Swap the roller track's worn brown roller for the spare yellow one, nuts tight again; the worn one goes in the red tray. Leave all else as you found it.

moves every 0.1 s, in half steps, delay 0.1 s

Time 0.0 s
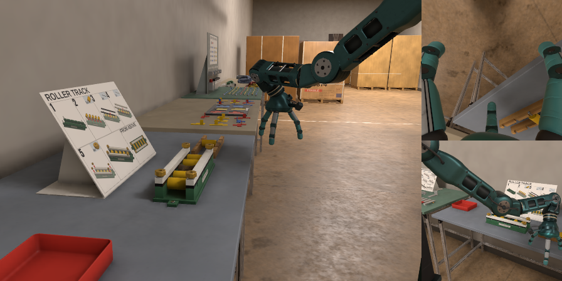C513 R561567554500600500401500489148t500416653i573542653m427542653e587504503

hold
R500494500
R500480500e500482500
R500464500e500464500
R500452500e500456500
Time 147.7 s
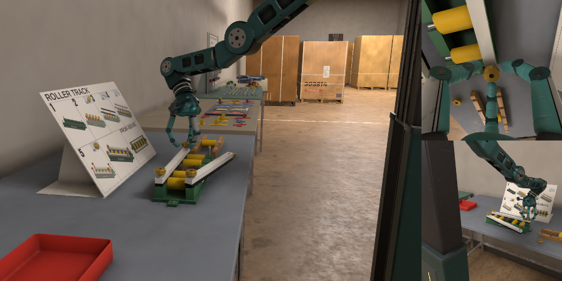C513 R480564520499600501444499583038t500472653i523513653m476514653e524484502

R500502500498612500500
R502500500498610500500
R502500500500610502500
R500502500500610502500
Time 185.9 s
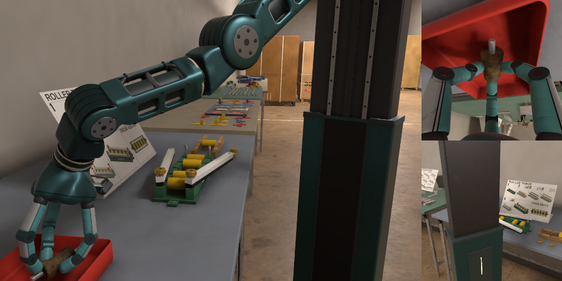C513 R440575365484593466558481421029t500477652i521512652m481511653e510491404

R500508500i491490495e500510500
Ri491490495
Ri491490495
Ri491490495
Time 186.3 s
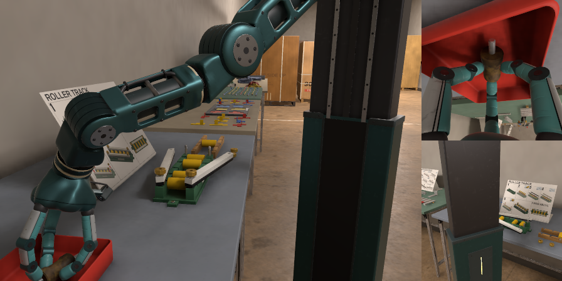C513 R439577365484593466558481421029t500477652i521512652m481511653e510494404

Ri491490495
Rt500505498i494494497m503498498
Rt500501500i499499500m501500500
Rt500499500i501500500m499500500
R500498500t500499500i501501500m499501500
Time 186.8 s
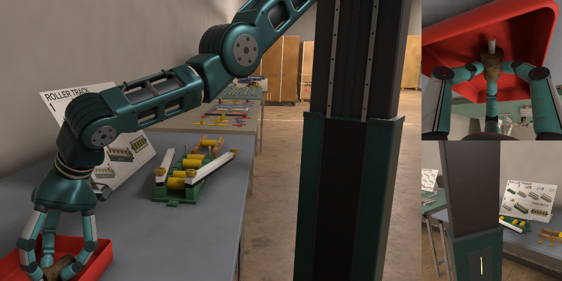C513 R439577365484593466558481421031t500476652i522513652m481511653e510494404

Rt500498500i501501500m498501500
Rt500498500i502501500m497502500
Rt500495500i505503500m493504500
Ri504502500
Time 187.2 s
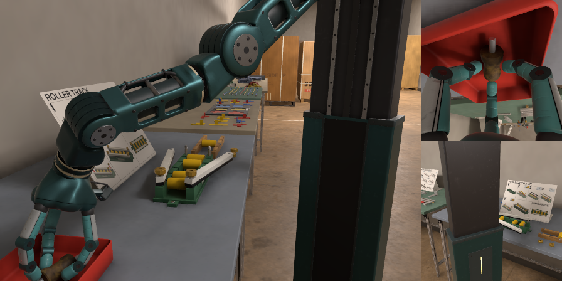C513 R439577365484593466558481421036t500473652i524514652m478513653e510494404

Ri502501500
Rt500498500
Rt500499500
hold
R500496500
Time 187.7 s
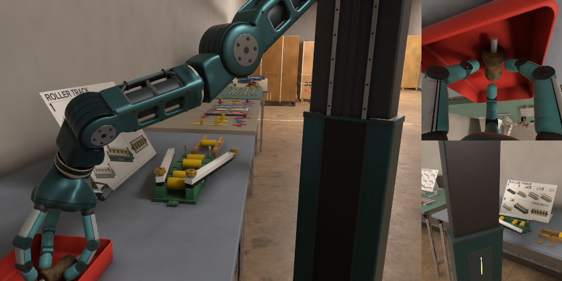C513 R439577365484593466558481421045t500469652i527516652m473516653e510494404

R500490500
R500490500
R502494500
hold
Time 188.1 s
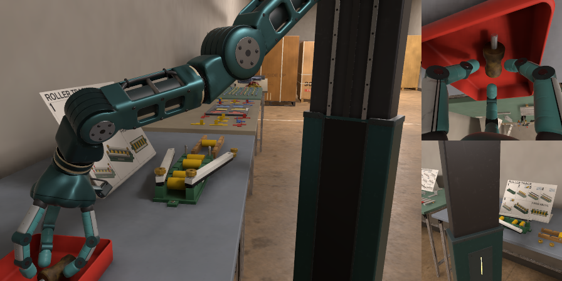C513 R439575365484593466558481421046t500469652i527516652m473516653e511495405

hold
hold
R498496500
R498484500e500486500
R500470500e500470500
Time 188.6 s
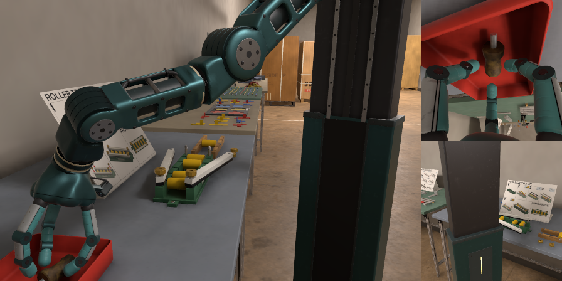C513 R439574365484593466558481421046t500469652i527516652m473516653e511496405

R500464500e500460500
R502470500e500466500
Re500482500
hold
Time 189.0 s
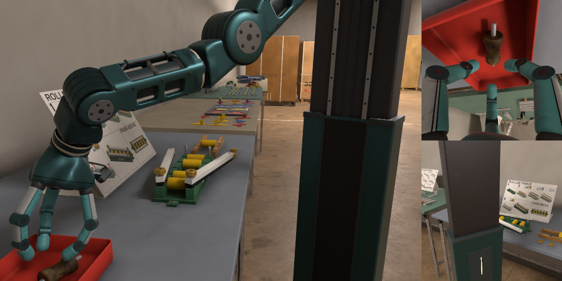C513 R439567365484593466558481421046t500469652i527516652m473516653e511489405

R500500500
hold
hold
R500490500
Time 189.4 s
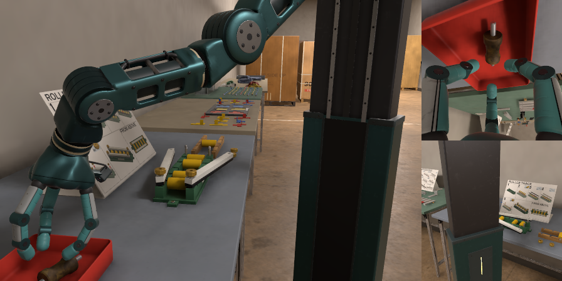C513 R439568365484593466558481421046t500469652i527516652m473516653e511489405

R498478504
R497470514500504500500
R499466528500506500500
R498470550500508500500
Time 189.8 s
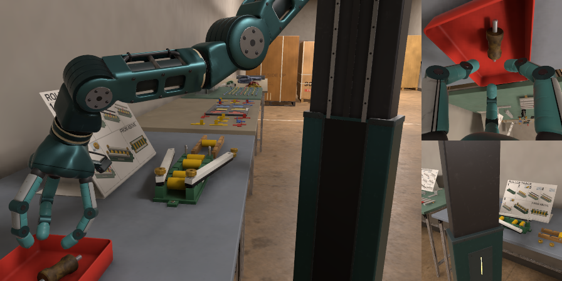C513 R439563367483593466557481420046t500469652i527516652m473516653e513491406

R495476570500510500500
R492486588500512500500
R492492600500514500500
R491496606500516500500
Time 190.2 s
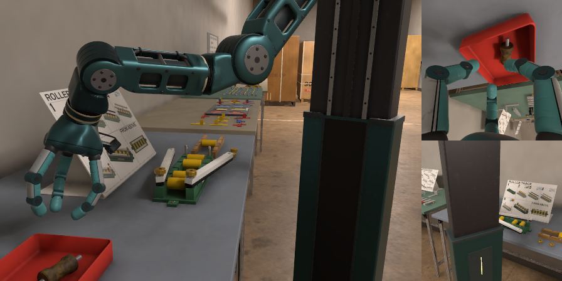C513 R438558383481593467551481416046t500469652i527516652m473516653e517498415

R491498606500514500500
R491498606500514500500
R491498606500516500500
R492498604500516500500
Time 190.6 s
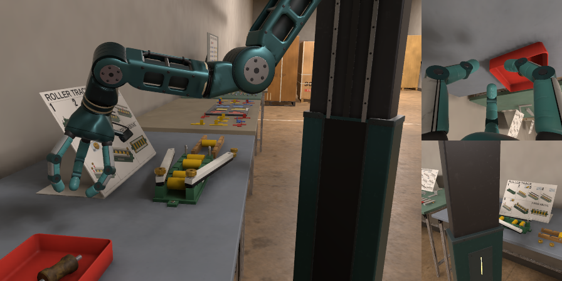C513 R436557406477592469541480411046t500469652i527516652m473516653e519503425

R492500598500514500500
R492500588500512502500
R493498574502510502500
R496498558502508500500
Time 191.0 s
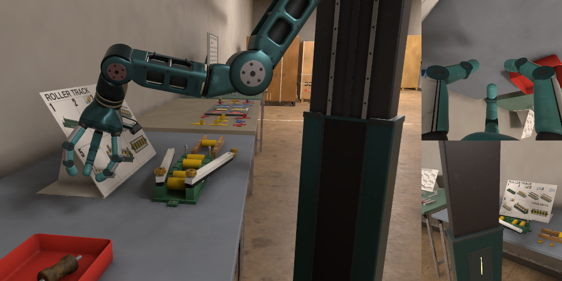C513 R434557426474592471532480407046t500469652i527516652m473516653e520505434

R496498544500506500500
R497500532500504500500
R497500524500504500500
R499500512
